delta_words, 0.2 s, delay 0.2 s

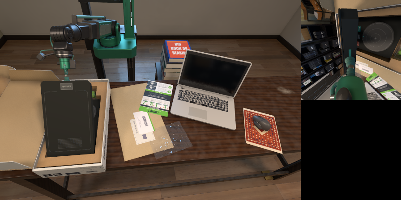R -331 518 515, 7 77 -63, -32 61 72, 40. Camera 812, 5 77 64, 100 -6 0

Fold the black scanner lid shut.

R left 5 down 64 away 47 tipnear 1
